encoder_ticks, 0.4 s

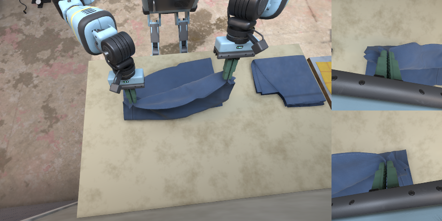R joints 129 31 -91 73 83 -81 43, 684 -213 176, 33 1 -94, 0 -100 -1, 4. L joints 137 21 -88 72 -96 88 -128, 665 120 270, 40 -1 -92, 0 -100 1, 3. Torso joints 365. Base. Camera 950 -113 739, -35 3 -94, 9 100 0
3512,2401,1015,2879,2997,1127,2534,4,3602,2286,1051,2871,957,3046,589,3,365,0,0,2048

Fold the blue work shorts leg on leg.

3507,2455,1012,2996,2958,1148,2603,3,3604,2348,1049,3038,931,3044,693,2,365,0,0,2048
